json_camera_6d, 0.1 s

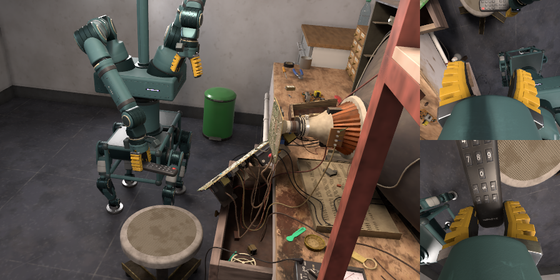R -263 93 1414, 7 89 44, -31 44 -84, 43. L -89 -254 1375, -12 92 38, -88 -28 39, 69. Camera 1411, 6 -87 -48
{"right": {"position": [-0.263, 0.093, 1.414], "rotation": [0.948, 0.075, -0.308, -0.309, 0.442, -0.842], "gripper": 0.043}, "left": {"position": [-0.089, -0.254, 1.375], "rotation": [-0.466, 0.292, -0.835, -0.877, -0.276, 0.392], "gripper": 0.069}}

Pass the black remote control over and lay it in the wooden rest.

{"right": {"position": [-0.261, 0.060, 1.403], "rotation": [0.987, 0.002, -0.158, -0.140, 0.475, -0.869], "gripper": 0.034}, "left": {"position": [-0.089, -0.254, 1.375], "rotation": [-0.465, 0.292, -0.836, -0.878, -0.276, 0.392], "gripper": 0.068}}
